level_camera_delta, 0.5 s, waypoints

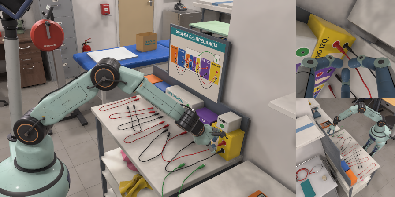R 298 711 923, 58 73 37, -62 69 -38, 13, tips 0 -14 133, 12 7 133, -13 7 133. Camera 1677, 0 47 88, 100 -1 0

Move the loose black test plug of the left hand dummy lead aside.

R436551605486493516494t500502500i497498499m503498499
